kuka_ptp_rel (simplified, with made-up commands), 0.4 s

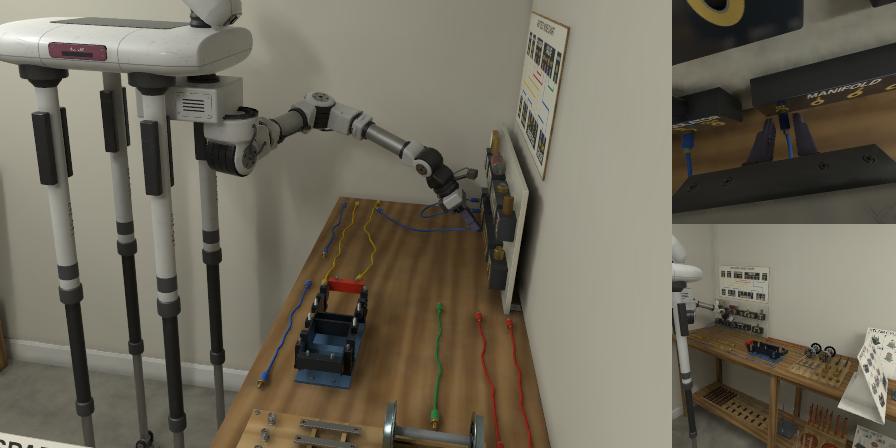R joints -70 100 106 96 106 38 -38, 872 219 72, 65 1 -76, 0 -100 -1, 25. Torso joints 684. Base. Camera 740 -1475 717, -14 92 -37, 98 17 4

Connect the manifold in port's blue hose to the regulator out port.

PTP_REL {A1 -4.63, A2 3.99, A3 -2.63, A4 6.73, A5 1.98, A6 4.03, A7 -9.09}
